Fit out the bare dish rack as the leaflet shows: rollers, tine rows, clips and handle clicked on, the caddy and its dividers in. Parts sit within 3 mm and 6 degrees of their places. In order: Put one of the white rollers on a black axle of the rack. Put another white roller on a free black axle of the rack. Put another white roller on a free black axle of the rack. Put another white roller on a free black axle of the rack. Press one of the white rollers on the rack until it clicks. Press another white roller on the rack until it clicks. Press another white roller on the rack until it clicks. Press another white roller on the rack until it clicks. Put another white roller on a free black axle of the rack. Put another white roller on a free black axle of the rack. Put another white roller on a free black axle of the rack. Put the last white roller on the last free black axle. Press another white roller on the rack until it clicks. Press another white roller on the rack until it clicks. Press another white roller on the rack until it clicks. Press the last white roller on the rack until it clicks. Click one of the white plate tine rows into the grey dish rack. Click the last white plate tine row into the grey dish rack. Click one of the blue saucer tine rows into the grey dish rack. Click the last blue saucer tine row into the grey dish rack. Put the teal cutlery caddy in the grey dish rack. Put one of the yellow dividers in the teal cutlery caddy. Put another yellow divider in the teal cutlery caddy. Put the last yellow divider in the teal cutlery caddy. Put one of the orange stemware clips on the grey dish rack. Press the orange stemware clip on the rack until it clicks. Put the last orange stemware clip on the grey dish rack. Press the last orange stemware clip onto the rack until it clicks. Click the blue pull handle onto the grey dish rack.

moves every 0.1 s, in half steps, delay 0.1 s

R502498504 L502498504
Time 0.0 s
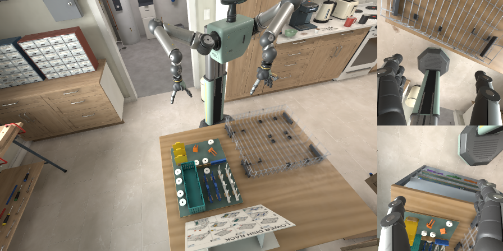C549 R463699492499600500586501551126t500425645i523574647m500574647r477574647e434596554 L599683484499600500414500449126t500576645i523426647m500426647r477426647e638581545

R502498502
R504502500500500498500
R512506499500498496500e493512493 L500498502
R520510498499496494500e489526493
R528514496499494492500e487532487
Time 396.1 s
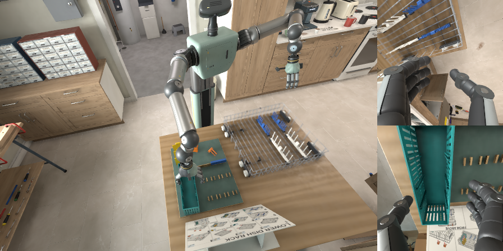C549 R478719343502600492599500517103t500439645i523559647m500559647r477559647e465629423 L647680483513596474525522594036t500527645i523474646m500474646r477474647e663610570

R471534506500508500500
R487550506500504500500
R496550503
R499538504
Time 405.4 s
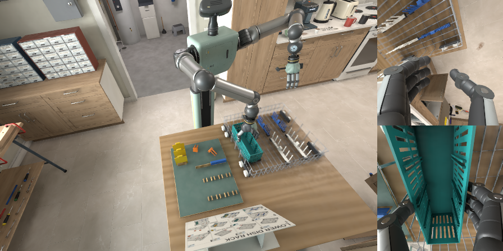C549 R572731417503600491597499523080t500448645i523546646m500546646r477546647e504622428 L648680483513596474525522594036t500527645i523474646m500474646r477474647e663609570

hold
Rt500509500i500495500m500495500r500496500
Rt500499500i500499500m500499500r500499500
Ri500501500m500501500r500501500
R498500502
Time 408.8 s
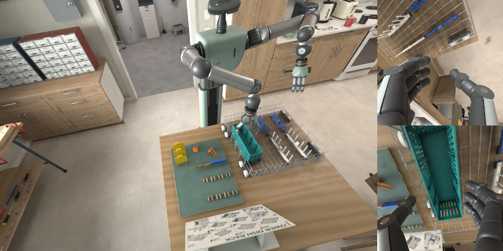C549 R569714417501600491600499505089t500446645i523552646m500552646r477552647e502611443 L656680468508596472541522588036t500527645i523474646m500474646r477474647e689609547

B507553441
B506546448
B505538457
B503526470
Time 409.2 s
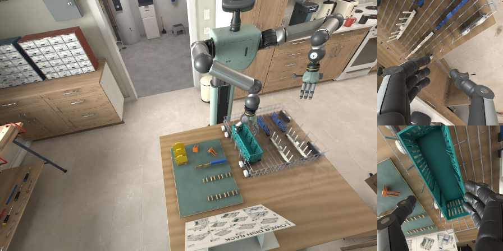C549 R567714417500600491599499488089t500446645i523552646m500552646r477552647e505611453 L661680452503596471556522580036t500527645i523474646m500474646r477474647e706609526

R492498502 B501514484
hold
hold
hold
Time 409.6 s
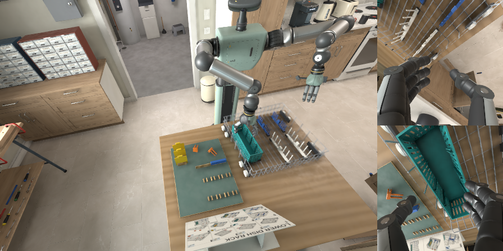C549 R566714417500600491599499484089t500446645i523552646m500552646r477552647e505611455 L661680448502596471559522578036t500527645i523474646m500474646r477474647e708609522

hold
hold
hold
hold
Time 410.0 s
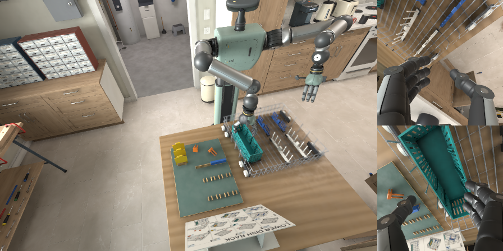C549 R566714417499600491599499484089t500446645i523552646m500552646r477552647e506611455 L661680448502596471559522578036t500527645i523474646m500474646r477474647e708609523

hold
hold
hold
R469500500499510498500t500504500i500496500m500496500r500498500
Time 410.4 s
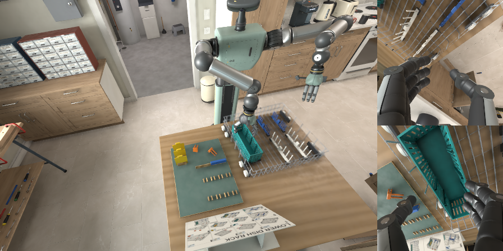C549 R566714417499600491599499484089t500446645i523552646m500552646r477552647e506611455 L661680448502596471559522578036t500527645i523474646m500474646r477474647e708609523

R437500498499520498500t500507500i500492500m500493500r500494500
R406500499501530498500t500510500i500489500m500490500r500491500
R387500498501536496500t500510500i500488500m500489500r500489500e412502518
R377502496501538496500t500508500i500488500m500488500r500489500
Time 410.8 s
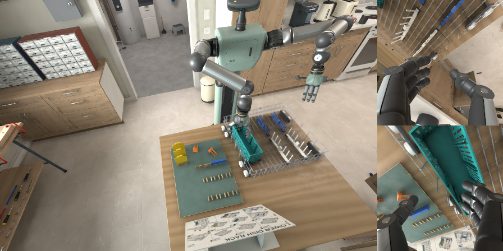C549 R554714416499600491596498471077t500451645i523545646m500546646r477547647e495611456 L661680448502596471559522578036t500527645i523474646m500474646r477474647e708609523

R377502496501538496500t500506500i500488501m500488501r500489500
R381502497501540496500t500506499i500488500m500488500r500488499
R379502498501540496500t500507500i500488500m500488500r500488500e419510537
R379502496499538496500t500509500i500488500m500488500r500488500e426506541
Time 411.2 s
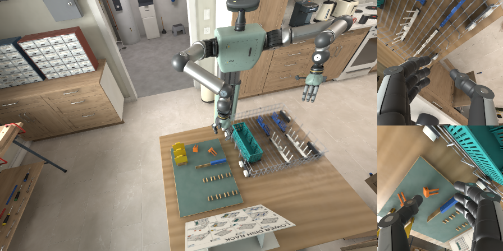C549 R527715414501600491583495444055t500459645i523531647m500532647r477534647e473613463 L661680448502596471559522578036t500527645i523474646m500474646r477474647e708609523

R376502494499540496500t500511500i500495500m500495500r500489500e432510541
R379502496501540498500t500512500i500495500m500495500r500495500
R379500496501540498500t500512500m500496500r500496500
R381502495499538496500t500504499i500497499m500496499r500497499
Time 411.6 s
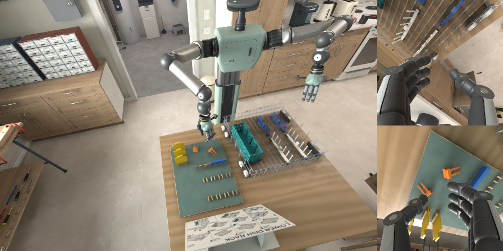C549 R498715413501600492559493420033t500471645i523521647m500522647r477521647e454616475 L661680448502596471559522578036t500527645i523474646m500474646r477474647e708609523

R379502496499538496500t500515495i500490497m500489497r500489497e457512539
R379502496501538496500t500502500i500499500m500499500r500499500e466508534
R385500496501538496500t500501500m500501500r500501500
R404500497499532498500t500510497i500497499m500497499r500497499
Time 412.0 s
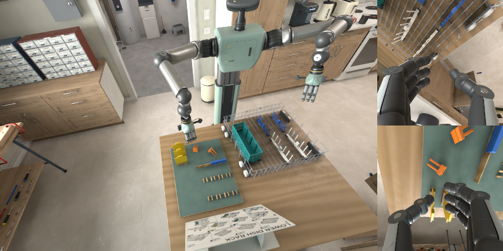C549 R471716411502600492533491406018t500480643i523516645m500516646r477516646e445619484 L661680448502596471559522578036t500527645i523474646m500474646r477474647e708609523

R427500497500524500500t500500501i500502501m500502501r500502501
R458498499500514500500
hold
hold
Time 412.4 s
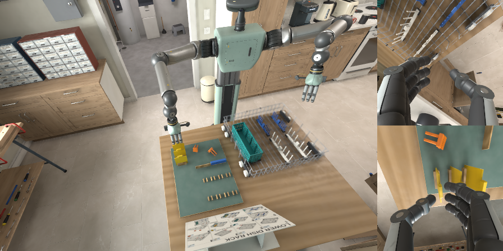C549 R457716411502600492519491402019t500481644i523518647m500518647r477518646e442620486 L661680448502596471559522578036t500527645i523474646m500474646r477474647e708609523

Rm500501500r500501500
hold
hold
R502500501
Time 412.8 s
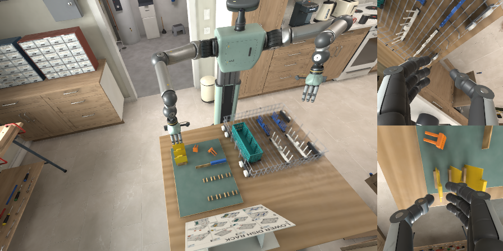C549 R458716411502600491519491402021t500480645i523518647m500519647r477519647e443620486 L661680448502596471559522578036t500527645i523474646m500474646r477474647e708609523

R504500501
R505498503
hold
hold
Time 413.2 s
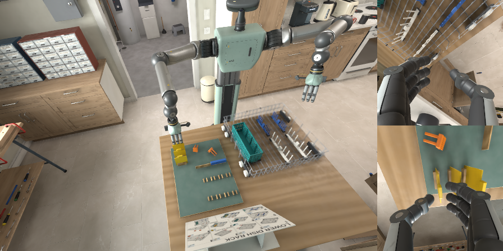C549 R459716411502600491519491402021t500480645i523518647m500519647r477519647e443620486 L661680448502596471559522578036t500527645i523474646m500474646r477474647e708609523

hold
R496522501
R496544499e505526488
R496548501e505530488
R498538501
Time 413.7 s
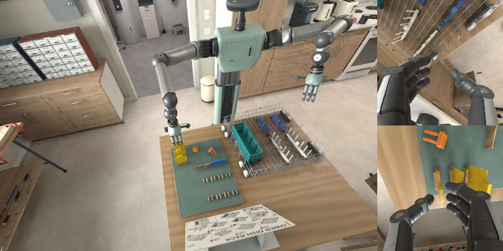C549 R458723410502600492519492402021t500480645i523518647m500519647r477519647e443624484 L661680448502596471559522578036t500527645i523474646m500474646r477474647e708609523

R501520502
hold
hold
hold
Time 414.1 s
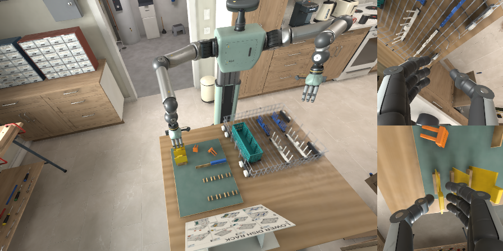C549 R458727410502600492519491402021t500480645i523518647m500519647r477519647e443626484 L661680448502596471559522578036t500527645i523474646m500474646r477474647e708609523

Rt500501500i500498500m500498500r500498500
Rt500504500i500495500m500495500r500495500
Ri500495500m500495500
Rt500504500i500494500m500495500r500495500
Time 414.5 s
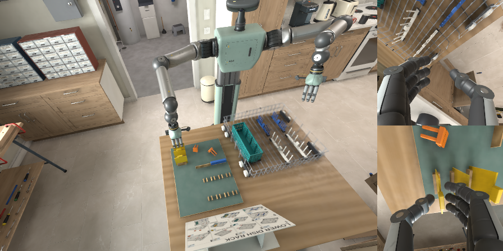C549 R458727410502600491519491402017t500481645i523516647m500516647r477516647e443626484 L661680448502596471559522578036t500527645i523474646m500474646r477474647e708609523

Rt500504500i500494500m500495500r500495500
Rt500504501i500494500m500495500r500495500
Rt500504501i500494500m500494500r500495500
Rt500505500i500494500m500494500r500495500
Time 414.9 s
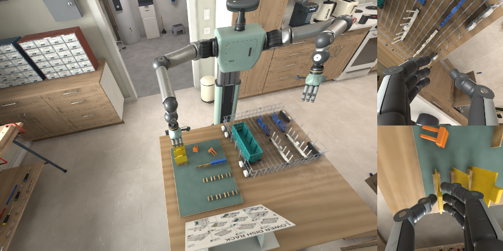C549 R458727410502600491519491402006t500486645i523508647m500510647r477510647e443626484 L661680448502596471559522578036t500527645i523474646m500474646r477474647e708609523

Rt500501500m500499500r500495500
R501496502t500504499i500498499m500498499r500499500
R501480502t500508497i500497498m500496498r500498499
R501460502t500512494i500496497m500494497r500497497
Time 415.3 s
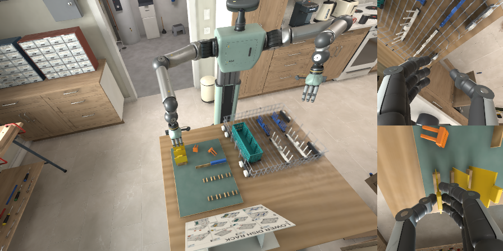C549 R458725410502600492519491402005t500487646i523506647m500509647r477507647e443625484 L661680448502596471559522578036t500527645i523474646m500474646r477474647e708609523

R501432502i500495497m500493497r500496497
R501410504t500512495i500494498m500492497r500495498
R501396504i500494498
R501394504r500494498e505456505
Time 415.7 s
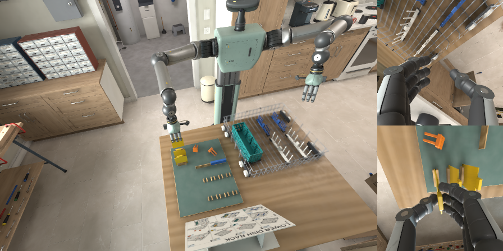C549 R458707410502600491519491402003t500488645i523506647m500509647r477507646e442619488 L661680448502596471559522578036t500527645i523474646m500474646r477474647e708609523

R501406502
R501426502
R501460502e511476495
R501486502
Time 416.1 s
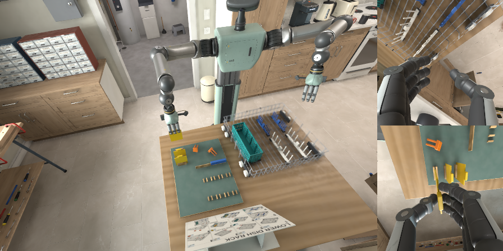C549 R458692410502600491519491402003t500488645i523506647m500509647r477507646e443612489 L661680448502596471559522578036t500527645i523474646m500474646r477474647e708609523

hold
hold
R529498500
R564496497499500498500
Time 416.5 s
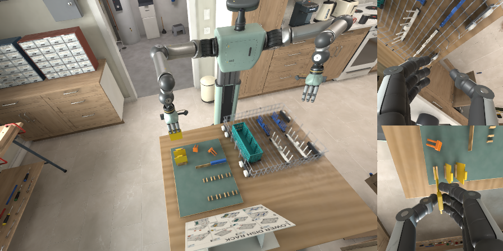C549 R460692410502600491519491402003t500488645i523506647m500509647r477507646e443611488 L661680448502596471559522578036t500527645i523474646m500474646r477474647e708609523

R594496495e530478473
R612496492499500498500e539474467
R620494492499500496500e543484459
R623496494501498496500e548490456
